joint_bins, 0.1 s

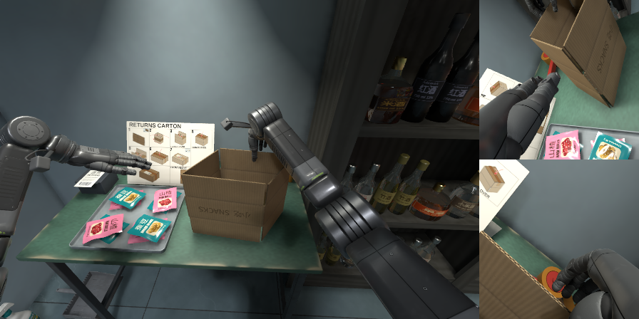R joints 72 1 -38 51 18 -76 30, 708 -71 1034, 9 -1 -100, 100 -3 9, 40, tips 15 19 124, 21 74 126, 4 74 125, -12 75 122, -27 77 110. L joints 55 39 -13 73 73 -98 -46, 550 344 1037, 3 -4 -100, -55 83 -5, 30, tips 56 -104 74, 27 -144 96, 4 -153 102, -18 -145 97, -40 -122 85. Torso joints 330. Base. Head -2 34. Camera 91 -1 1440, 82 -3 -57, -3 -100 0

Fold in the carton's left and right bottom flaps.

133 129 130 129 130 122 126 107 128 128 128 128 128 128 128 128 128 128 128 128 128 128 128 128 128 128 128 128 128 128 80 128 128 128 128 128 128 128 128 128 128 128 128 128 128 128 128 128 128 128 128 128
